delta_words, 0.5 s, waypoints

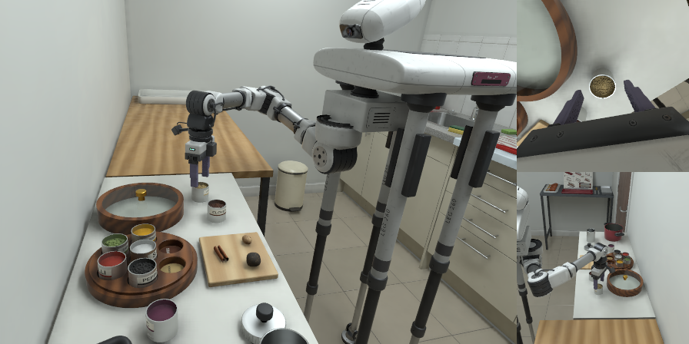R -146 414 947, 0 100 0, 24 0 97, 74. Base. Camera 485, 3 38 93, 100 -7 0

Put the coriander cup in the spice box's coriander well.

R down 30 near 1 tipaway 0 close 7 B500500500
